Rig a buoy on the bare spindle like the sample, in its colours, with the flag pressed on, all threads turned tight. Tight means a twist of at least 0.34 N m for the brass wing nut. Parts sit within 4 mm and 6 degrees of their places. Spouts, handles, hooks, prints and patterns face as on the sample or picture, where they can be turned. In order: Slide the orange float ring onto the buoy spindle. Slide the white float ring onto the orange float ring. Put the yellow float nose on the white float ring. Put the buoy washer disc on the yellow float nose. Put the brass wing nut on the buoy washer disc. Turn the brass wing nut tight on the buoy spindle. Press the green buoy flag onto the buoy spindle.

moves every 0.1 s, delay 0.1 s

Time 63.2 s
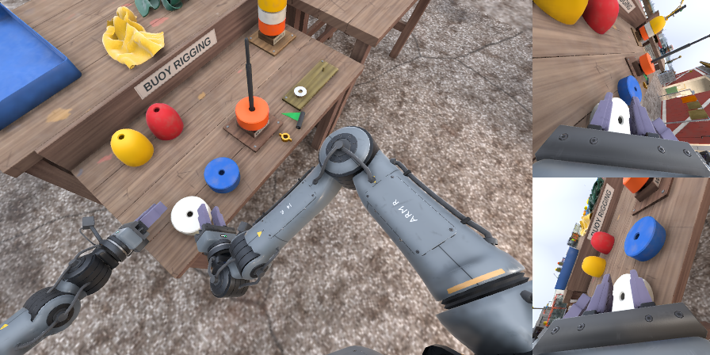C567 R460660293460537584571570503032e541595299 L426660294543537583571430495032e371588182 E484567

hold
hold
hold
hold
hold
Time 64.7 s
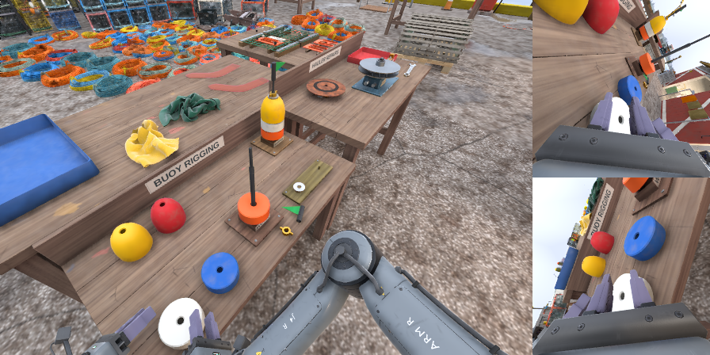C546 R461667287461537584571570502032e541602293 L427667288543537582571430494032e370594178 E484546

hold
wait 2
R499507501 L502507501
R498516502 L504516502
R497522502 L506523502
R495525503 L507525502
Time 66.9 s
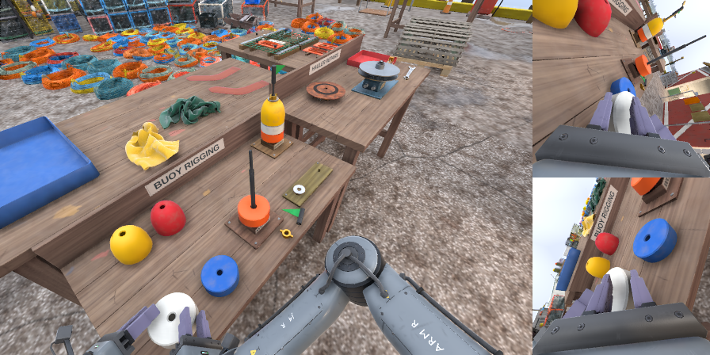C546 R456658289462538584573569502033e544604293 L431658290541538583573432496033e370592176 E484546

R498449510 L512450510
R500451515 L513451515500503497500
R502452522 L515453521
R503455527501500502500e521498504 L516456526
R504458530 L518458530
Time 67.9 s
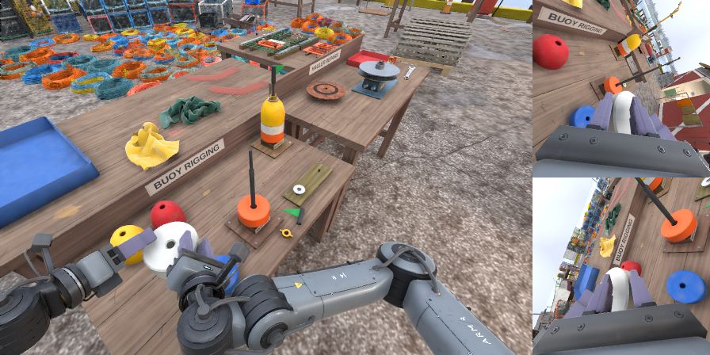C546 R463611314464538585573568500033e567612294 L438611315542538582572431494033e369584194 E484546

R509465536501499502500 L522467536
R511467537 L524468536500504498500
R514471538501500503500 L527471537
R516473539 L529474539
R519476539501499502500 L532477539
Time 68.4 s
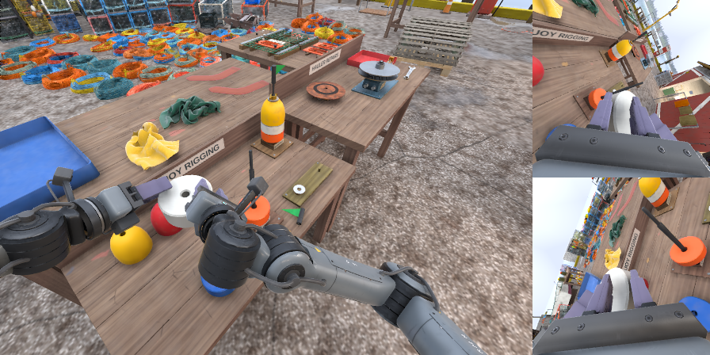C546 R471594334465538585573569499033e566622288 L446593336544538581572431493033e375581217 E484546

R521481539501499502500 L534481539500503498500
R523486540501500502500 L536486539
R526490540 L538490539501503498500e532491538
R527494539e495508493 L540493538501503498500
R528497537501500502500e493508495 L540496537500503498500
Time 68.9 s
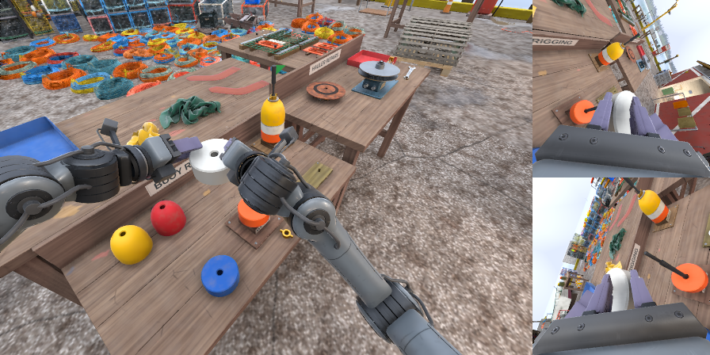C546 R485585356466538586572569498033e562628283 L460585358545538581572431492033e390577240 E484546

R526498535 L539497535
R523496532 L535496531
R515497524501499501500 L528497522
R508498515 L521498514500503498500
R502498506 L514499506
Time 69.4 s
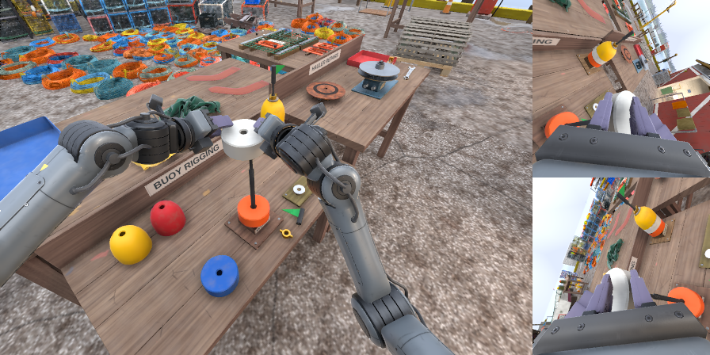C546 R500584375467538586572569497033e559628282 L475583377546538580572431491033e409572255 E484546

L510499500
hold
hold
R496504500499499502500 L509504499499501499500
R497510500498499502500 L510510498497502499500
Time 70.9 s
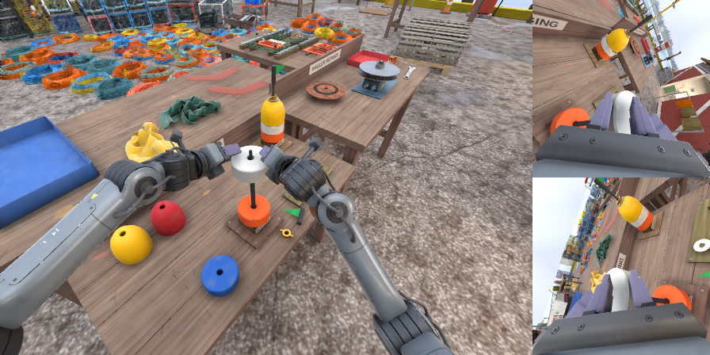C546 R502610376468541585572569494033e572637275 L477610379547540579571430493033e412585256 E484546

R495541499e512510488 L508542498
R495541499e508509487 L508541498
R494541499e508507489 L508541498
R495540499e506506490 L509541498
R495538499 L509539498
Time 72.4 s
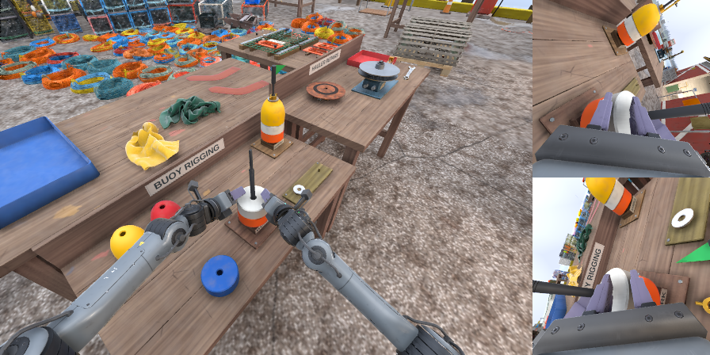C546 R503653376468541585572569494033e582643265 L477652378547540579572430493033e420605254 E484546

hold
hold
R500498499 L503499499
R505498497 L498499498
R509497494 L492498495
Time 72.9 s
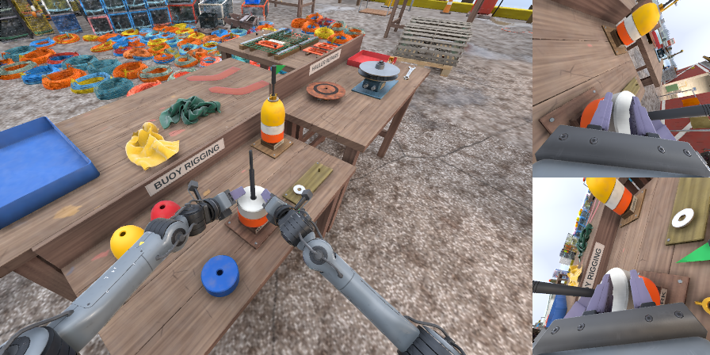C546 R503652376467541585572569495032e583643264 L478652378548540578571430492032e420605254 E484546

R510496489 L486497490
R507493478502500500500e515506485 L485493480501500500500
R505491469503500500500e517507482 L486491472503500500500e463499479
R504492471e515504485 L489492473e470499481
R503495481501500500500 L493494482e481500486
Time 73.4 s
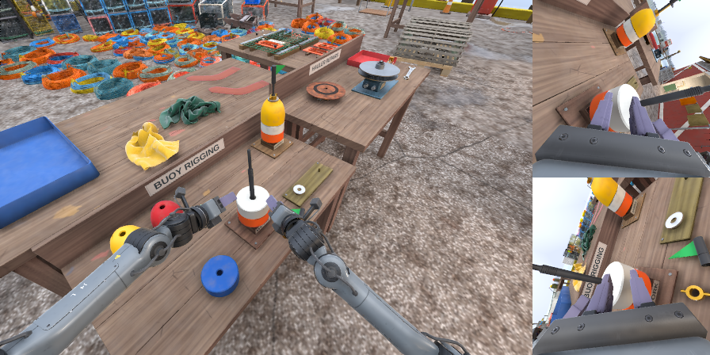C546 R507649365466538586571570497032e590645258 L471649368548538579571430490032e408605248 E484546

R502496493 L497496493501501500500e491500493
hold
hold
hold
hold
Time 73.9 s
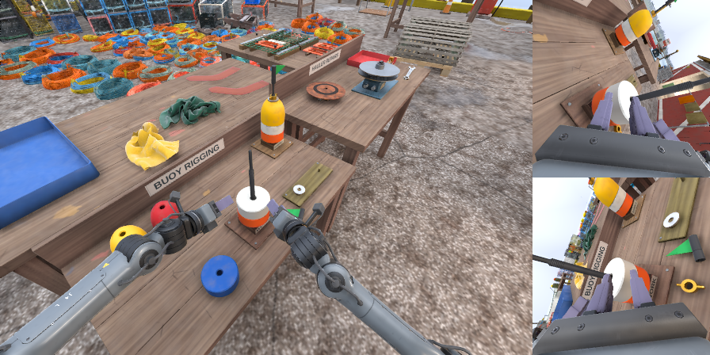C546 R508648361466537586571570498032e593646256 L469648365549537579571430489032e402605244 E484546

hold
hold
R501500500 L492499499501498501540
R502500499 L483499496502497504540
R503500497 L471499492503495508540
R504500497 L461497489504493510540
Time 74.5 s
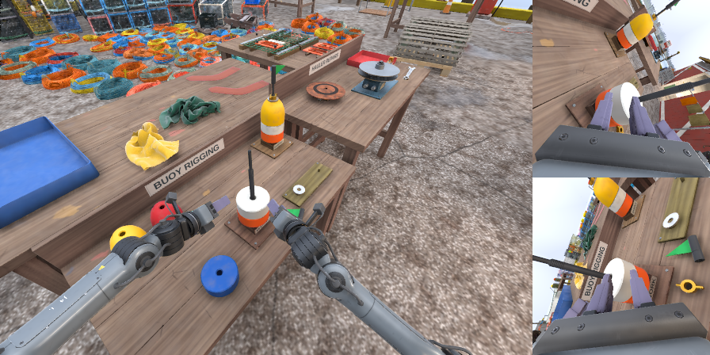C546 R508648361466537586571570498032e593646255 L466647364546537581573432490036e400605242 E484546

R505500496 L454497487505492512540
R505500496 L450499487506491513530
R506501496 L448500487506491514500
R506500496 L448501487505491514500
R506500496 L449502488505491514500e484494480
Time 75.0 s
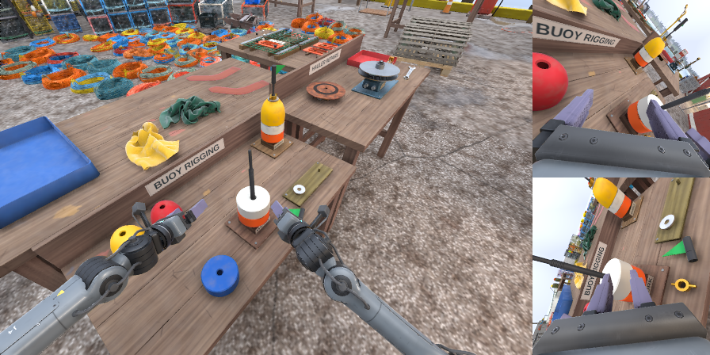C546 R511648359466537586571570498032e596646254 L440646357523537590588452497094e388602230 E484546

R506500496 L449505488506491514500e486495481
R506500496 L449507489506491513500
R506500496 L450510489506491513500
R506500496 L450512490506491514500
R506500496 L450515491506490514500
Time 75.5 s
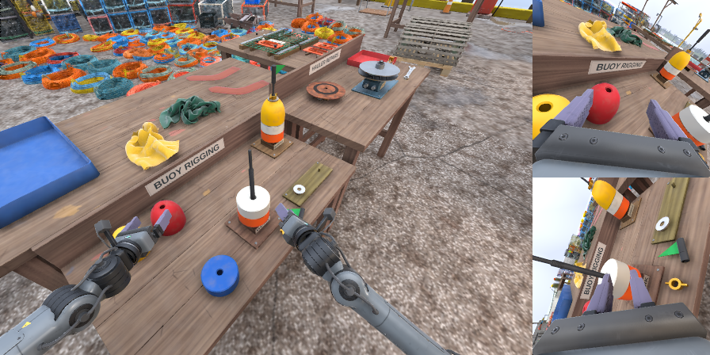C546 R515648357466537586571570498032e600646251 L412649350498531595597477510094e381601219 E484546

R505500497 L454516492505491513500
R505500497 L460514492505492511500
R504500498 L469510494504494509500
R502500498 L481507496502496506500
R501500499 L491502499
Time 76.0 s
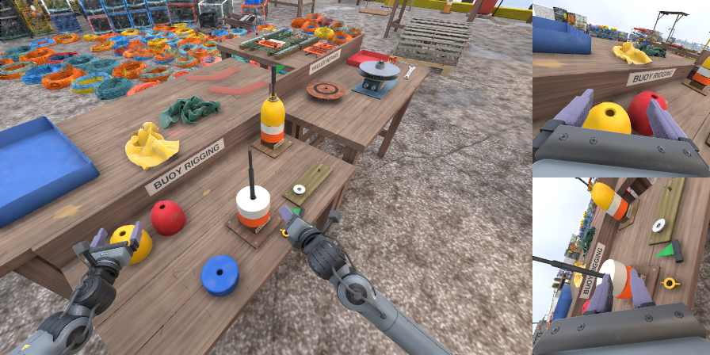C546 R517648355466537586571570498032e603645250 L388657345477519596597498523094e381606216 E484546

hold
L500500500501500500500
hold
L501501500
hold
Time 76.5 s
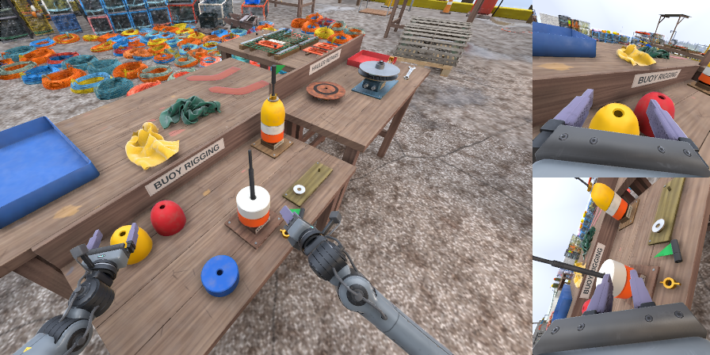C546 R518648355466537586571570498032e603645249 L386658345475517595597500525094e382607216 E484546

L500504502
L499510503
L499516504e507505509
L499519505
L499516505
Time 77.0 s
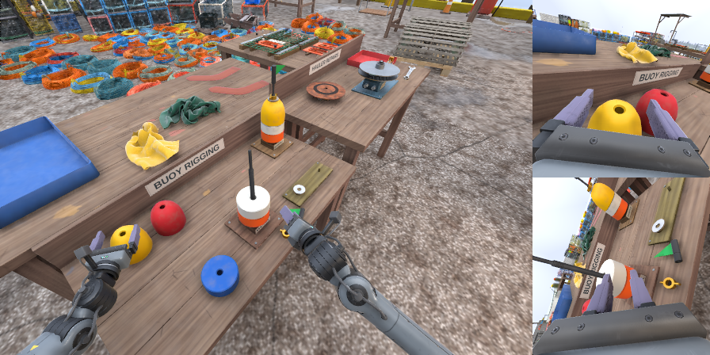C546 R518648355466537586571570498032e603645249 L385662346475517595597500525094e384609218 E484546

L500513503
L499509502
L499507502
hold
L500501500
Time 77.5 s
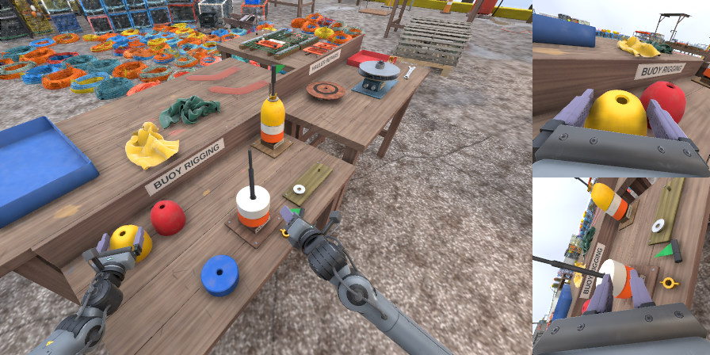C546 R518647355466537586571570498032e603645249 L385669348476517595597500525094e387612221 E484546

L500500500499500500460
L500500500499500500460
L500500500500500500460
hold
hold
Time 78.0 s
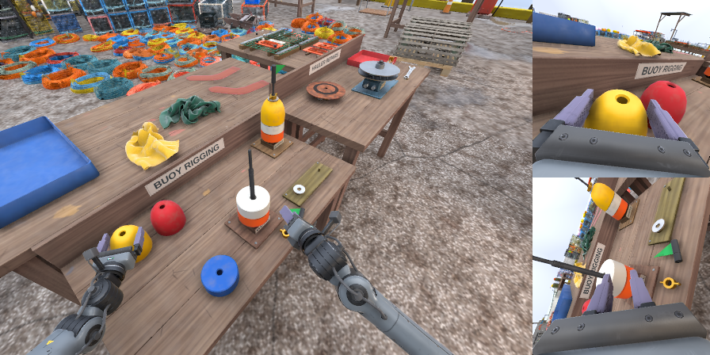C546 R518648355466537586571570498032e603645249 L385669348476518595597500525094e387612221 E484546

hold
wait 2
L500493500
L500484500
L499473501
L500466501
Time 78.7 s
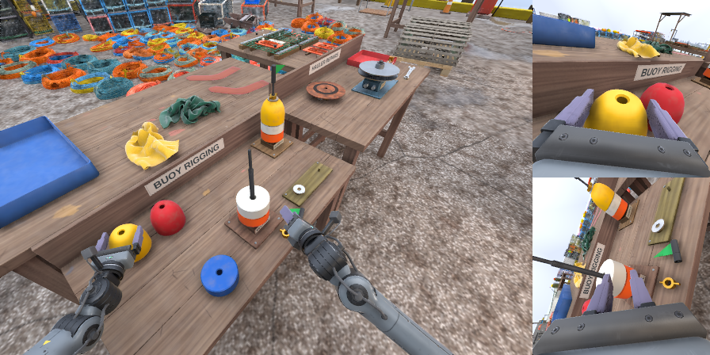C546 R518648355466537586571570498032e603645249 L385666348475518595597500525093e386611220 E484546

L503457501
L508452502500501500500
L517452505500503500500
L526456507501505500500
L533459509501505500500e497484505
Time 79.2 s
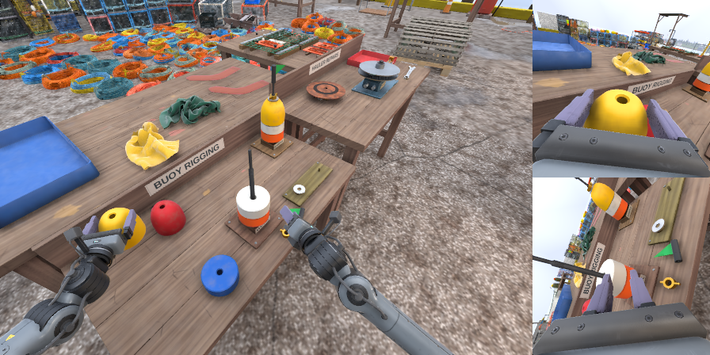C546 R518648355466537586571570498032e603645249 L389643349477518596597500523093e379600216 E484546

L536461510500505500500e499484508
L537462510500506500500e501487509
L537463509500506500500e502489510
L538464509500506500500e503489511
L538464509501506500500e505489514
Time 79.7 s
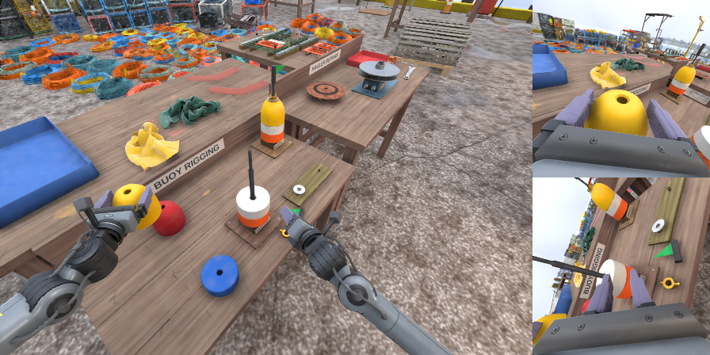C546 R518648355466537586571570498032e603645249 L409621354487518598599500513093e378592220 E484546

L538463510501506500500
L538463510500506500500
L538464509500506500500
L539465509500506500500
L540465510500507499500
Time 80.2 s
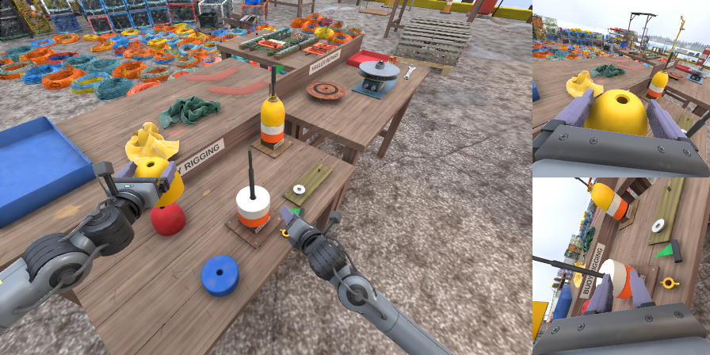C546 R518648355466537586571570498032e603645249 L430601359499517598600500501093e382586229 E484546

L540465511500507499500
L541468511500508500500
L543469511500509500500
L544472511500509500500e520484522
L547475512500510500500
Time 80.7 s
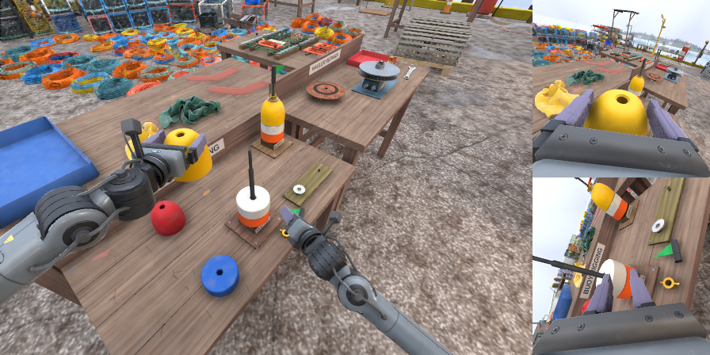C546 R518648355466537586571570498032e603645249 L453582365513518598599499487093e391580241 E484546

L549481514501513500500
L550488515501515500500
L548494514500515500500
L544497513500514500500
L533500510500511500500
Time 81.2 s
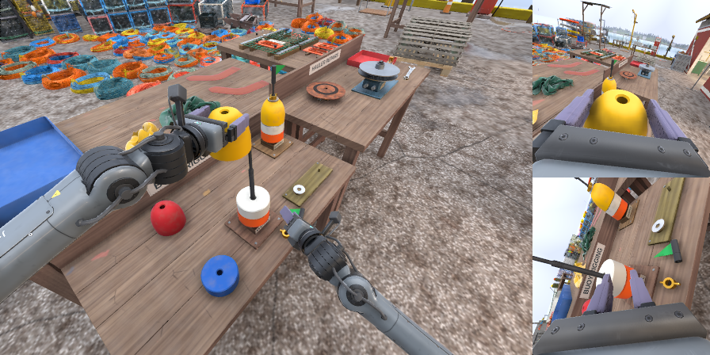C546 R518648355466537586571570498032e603645249 L480574373537517591593499462093e405574253 E484546

L521501506500507500500
L509500503
L502500501501501500500
L499500500
L499500500500500500500
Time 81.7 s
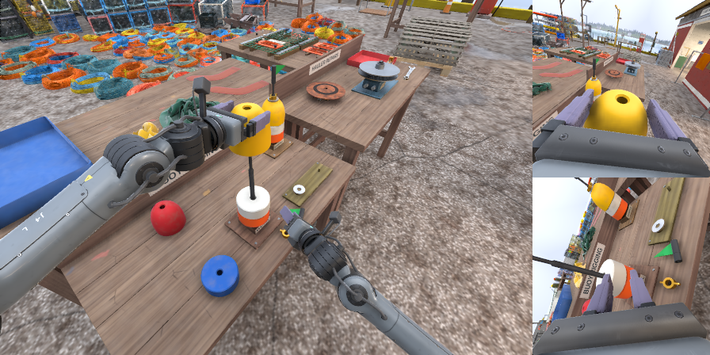C546 R518648355466537586571570498032e603645249 L491574377548517586587500451093e412574257 E484546

hold
L500500500
L500504499
L500510499500500501500
L500513499
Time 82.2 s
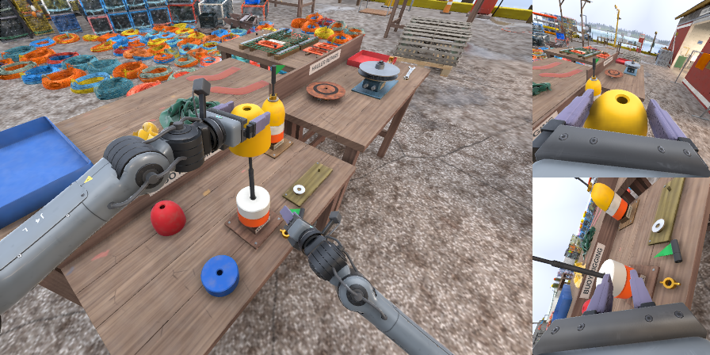C546 R518648355466537586571570498032e603645249 L491575376548517586587500451093e412574257 E484546

L500514500
L500515500
L500518500
L500524500
L500531500
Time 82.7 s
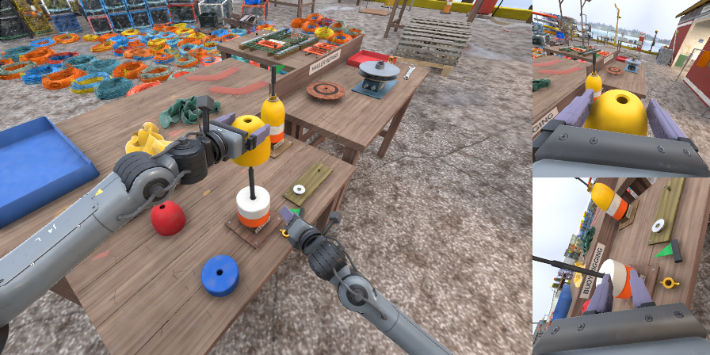C546 R518648355466537586571570498032e603645249 L491583376548518586587500451093e411579257 E484546

L500536500
L500539500
L500539500
L500539500
L500540500
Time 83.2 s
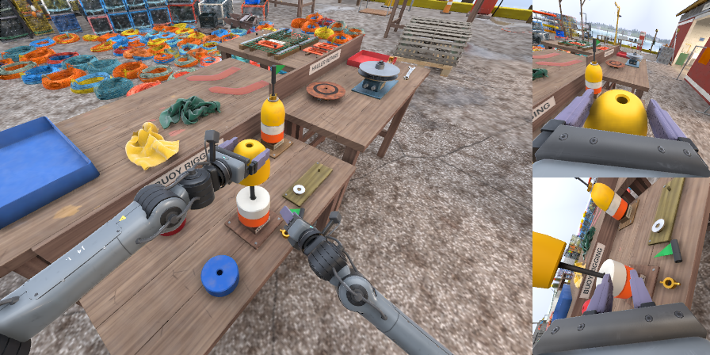C546 R518648355466537586571570498032e603645249 L491603376548518586587500451093e412589256 E484546

L500539499
L500537500
L501533500
L500526500
L500516500
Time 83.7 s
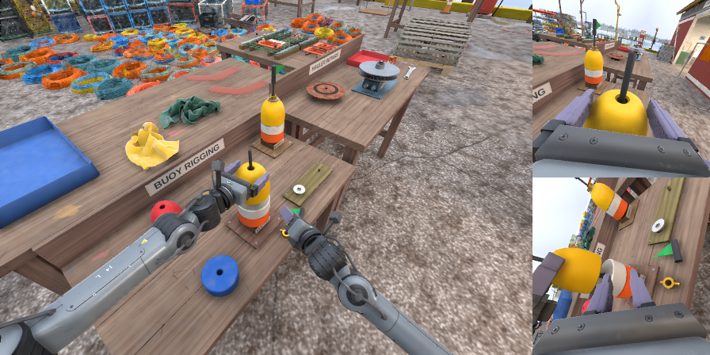C546 R518648355466537586571570498032e603645249 L491625376548518586587500451093e415600255 E484546

L500510500
L500507500
hold
L500500500
hold
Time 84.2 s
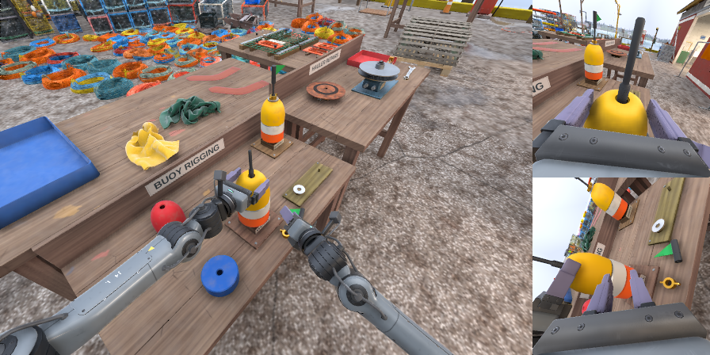C546 R518648355466537586571570498032e603645249 L491630376548518586587500451093e417603254 E484546

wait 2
L500500500500500500510
hold
L500499500
L499493499
L497487495
L490486485
L485487476
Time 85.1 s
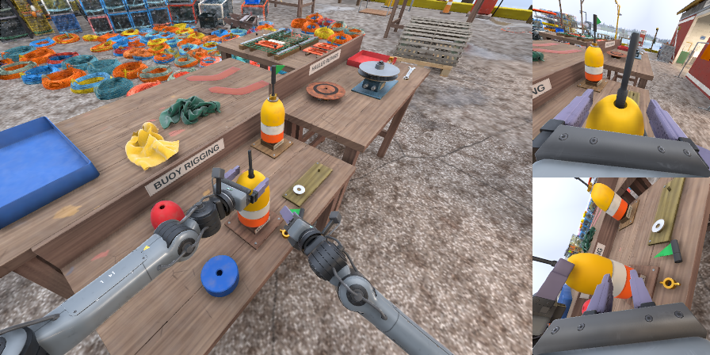C546 R518648355466537586571570498032e603645249 L490627374548518586587500451094e415601253 E484546

L486492477e475494487
L491496484500500499500e483495491
L496498493e492499495
hold
hold
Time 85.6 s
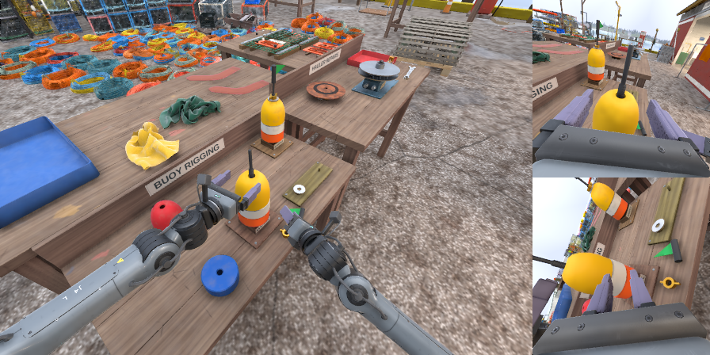C546 R518648355466537586571570498032e603645249 L485623365548517586588500452094e404599248 E484546

hold
R502503505500499498537 L499500498
R506505513501499495500 L498500496
R511508523501498492500 L496500494
R514512530500497489500 L495500491
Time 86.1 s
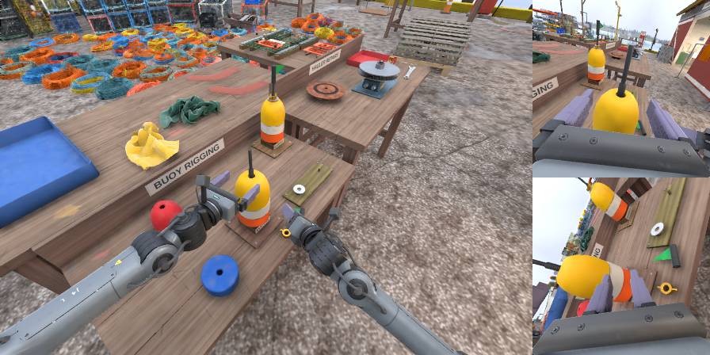C546 R519649359467538586575566499040e603644251 L484623364548517586588500452094e403599247 E484546

R516515535500496486500 L494500489
R517516538501495484500 L493500488
R516517539501496484500 L493500488
R516517539501496484500 L493500488
R514517538501496484500e488488524 L493500487
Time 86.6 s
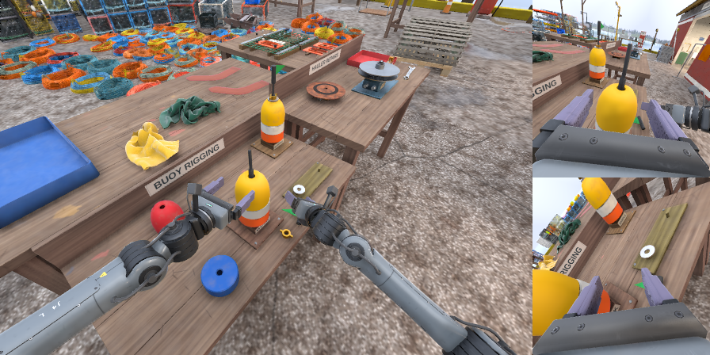C546 R528658380473546585590542506069e603638263 L480623358548517586588500452094e397599242 E484546

R513517538500496484500e484488524 L493500487
R509518537500496484500 L492500487
R508517536501496485500 L492500488
R507516533501496486500 L493500489
R505515528501496487500 L495500490
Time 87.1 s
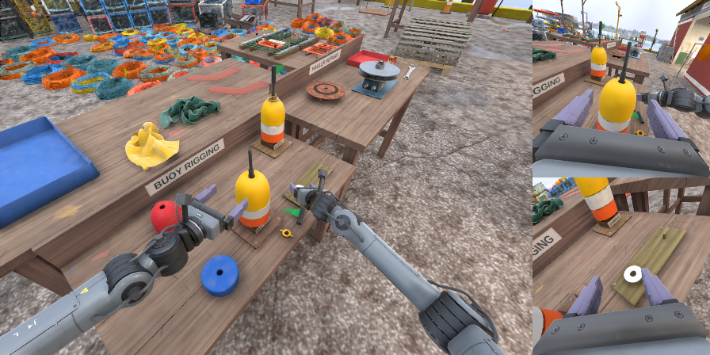C546 R534668401481551584598513515069e593630277 L476623351548517586588500452094e392599236 E484546

R504511520500498490500 L496500493
R502506513500499494500 L497500496
R501503506 L499500497
R501501501500500499500
hold
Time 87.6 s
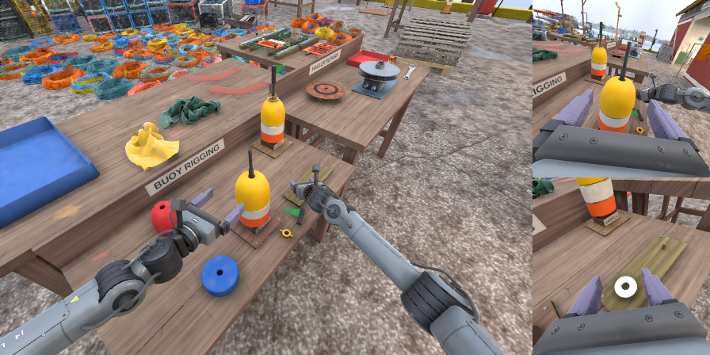C546 R536672409484553584598500518069e585624284 L475623348548517586588500452094e389599234 E484546

hold
R499505502
R499511504
R499516506
R499520507
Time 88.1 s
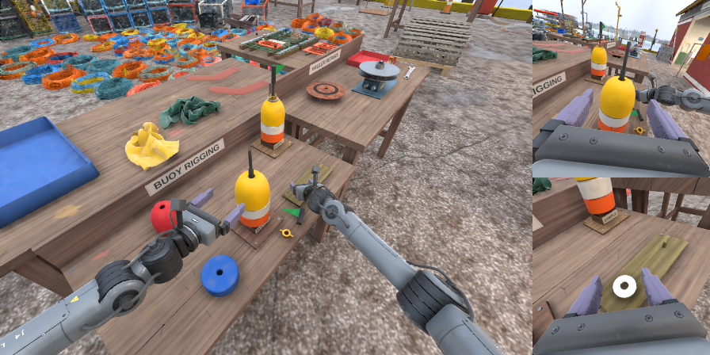C546 R536675410485553583598500518069e583624285 L475623348548517586588500452094e389599234 E484546

R499517506
R499512504
R500509503
R501507502
R500503501
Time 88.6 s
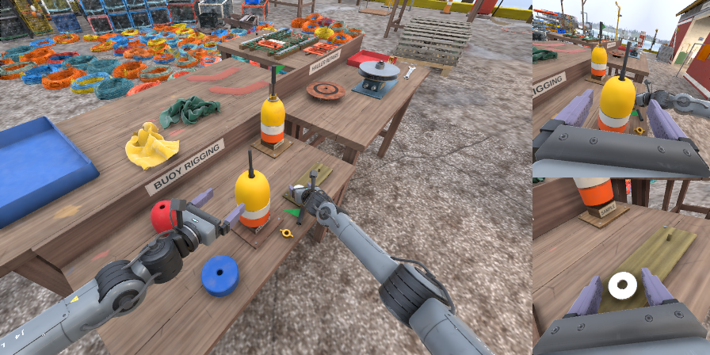C546 R535683413485553583598500518069e574622288 L475623348548517586588500452094e389599234 E484546

hold
hold
R500500500500500500460
R500500500500500500460
R500500500500500500460
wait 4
R500500500500500500460
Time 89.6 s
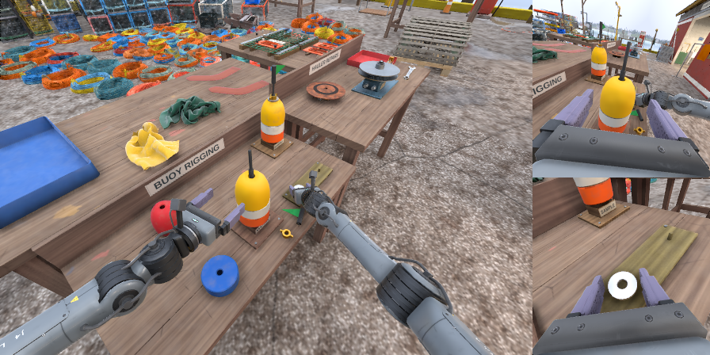C546 R535684413485553583598500518055e572622288 L475623348548517586587500452094e389599234 E484546

R500500500500500500490
R500500500500500500490
R500500500500500500490
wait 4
R500493501
R500485501
R501476501
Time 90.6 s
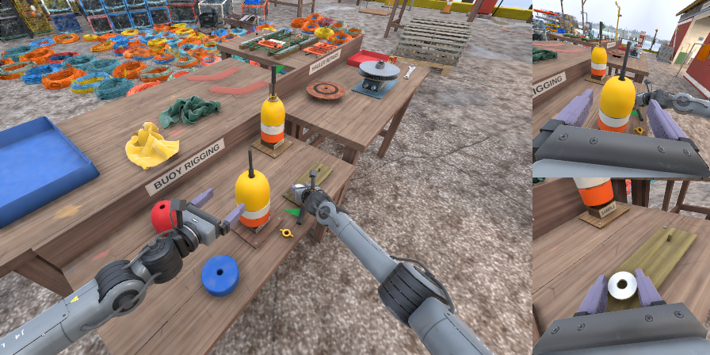C546 R535682413485553583598500518049e573622288 L475623348548517586587500452094e389599234 E484546

R500469500
R497460498
R494454496e519498498
R489452493500499500500e515498498
R484454489500498500500e511497499
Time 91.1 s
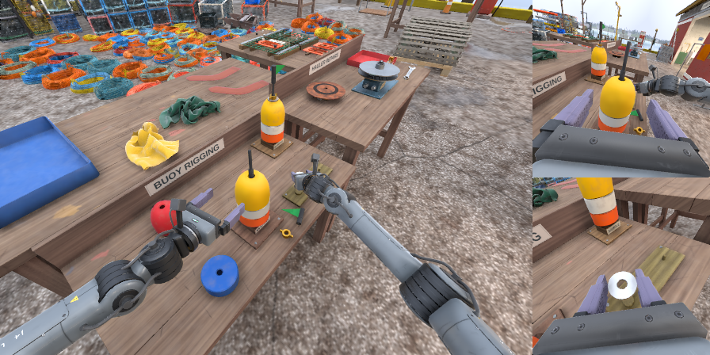C546 R533661412485553583598500518049e584621287 L475623348548517586587500452094e389598234 E484546

R480455487500498501500
R479456486500498500500
R478456485500498500500
R478457485500498500500
R477458485500498500500
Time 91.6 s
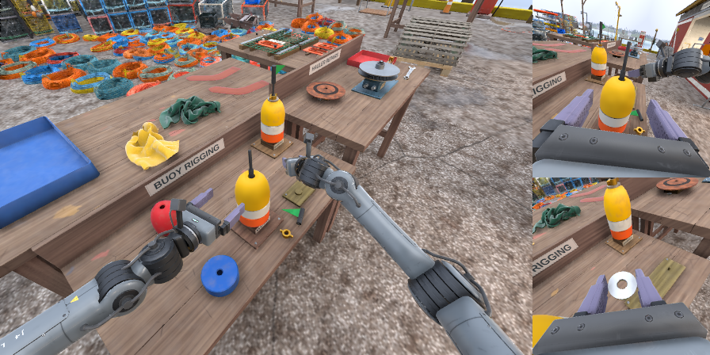C546 R522636404481553583598500522049e587619288 L475623348548517586587500452094e389599234 E484546

R477457484500498500500e487497505
R477457484500498500500
R476458484500497500500
R476459483500497500500
R475460482500497500500
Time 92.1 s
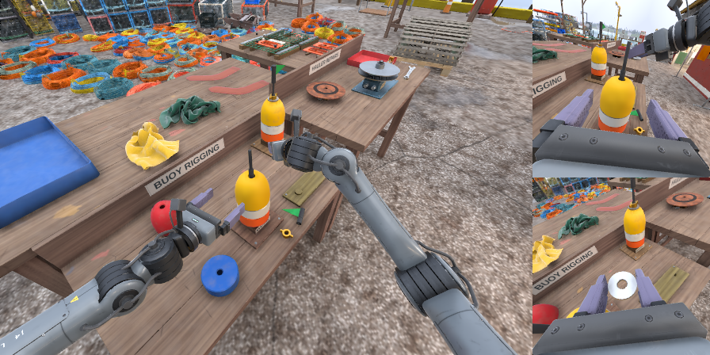C546 R510612394478553582596500526049e580616291 L475623348548517586587500452094e389599234 E484546

R473461480500497500500
R472465477499496500500e466497502
R471477475500495500500e469503498
R471490474500494500500
R478498478500495500500
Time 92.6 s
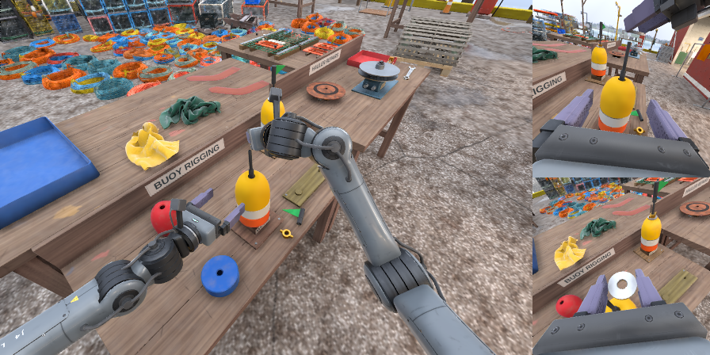C546 R494595381471553580594500534049e564614293 L475623348548517586587500452094e389598234 E484546

R486500486500496500500
R493501494
hold
hold
hold
R500504500
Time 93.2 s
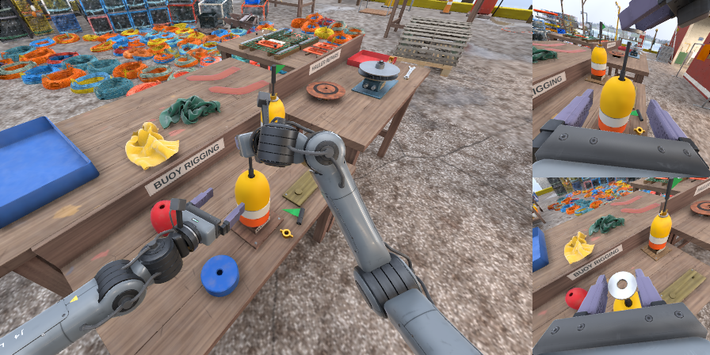C546 R489594376467553578592500539049e559616291 L475623348548517586587500452094e389598234 E484546

R500509500
R500512499500499500500
R500514499
R500515500
R500517501
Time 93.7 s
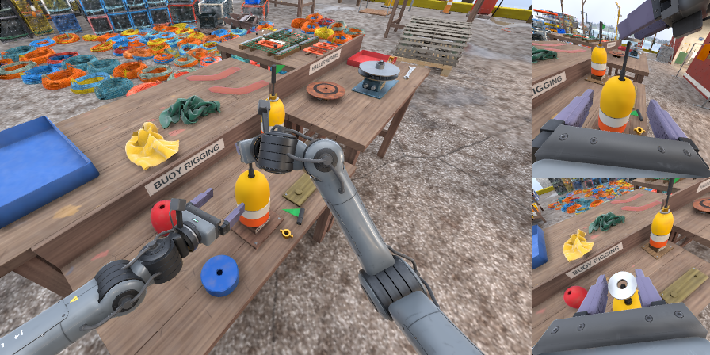C546 R489600376467553578592500539049e563618290 L475623348548517586587500452094e389598234 E484546

R500523501
R500528500
R500529499
R500527499
R500522500
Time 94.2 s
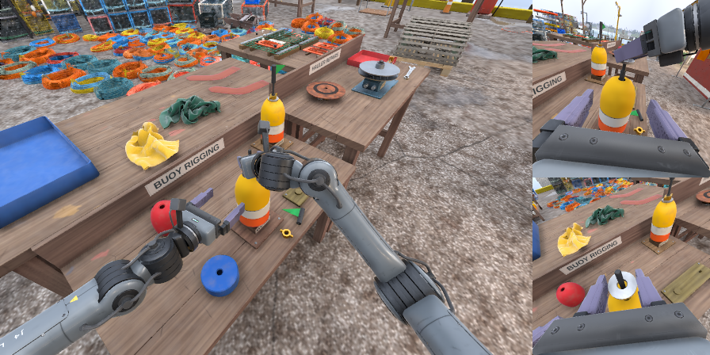C546 R489613376467553578592500539049e572620289 L475623348548517586587500452094e389598234 E484546

R500515500e506505496
R500512500
R499511500
R500510500
R501507500
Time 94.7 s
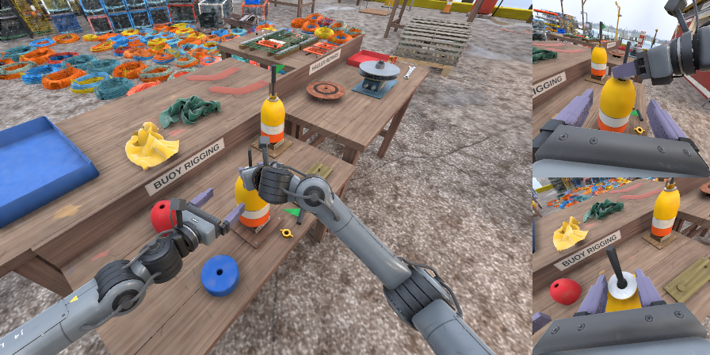C546 R488622376467553578592500539049e576622287 L475623348548517586587500452094e389598234 E484546

R500503500
hold
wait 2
R500500500500500500517
hold
hold
